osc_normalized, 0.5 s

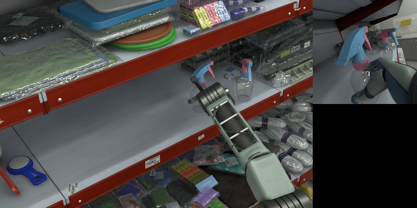R 529 -545 74, 63 -48 -61, -61 -80 0, 63, tips 12 1 106, 18 78 106, 3 75 105, -10 75 102, -24 76 91. Camera 417 691 833, 18 -83 -53, -98 -17 -6

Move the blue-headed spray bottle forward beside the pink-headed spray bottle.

[-0.242, -0.041, -0.150, 0.000, -0.007, -0.070, -0.17, 0.000, 0.000, 0.000, 0.000, 0.000, 0.000, 0.000, 0.000, 0.000, 0.000, 0.000, 0.000, 0.000, 0.000, 0.000]
